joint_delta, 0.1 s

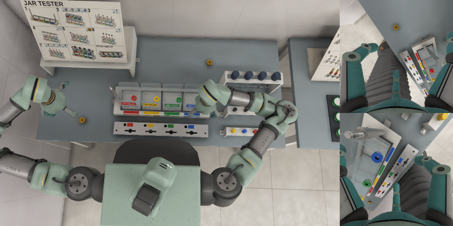R joints 69 45 -72 131 -144 127 38, 367 -189 202, -1 0 -100, -100 0 1, 124, tips 0 -106 132, 45 26 147, -46 26 147. L joints 90 82 -77 130 -125 123 6, 330 390 299, 0 0 -100, 100 0 0, 124, tips 0 106 132, 45 -26 147, -45 -26 147. Torso joints 418. Base. Camera 80 -44 1283, 24 0 -97, 3 -100 0

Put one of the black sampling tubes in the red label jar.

R496522505516505497496495t500514507i496498500m504498500 L500501500501500500500501t500500500i500500500m500500500 B500500500
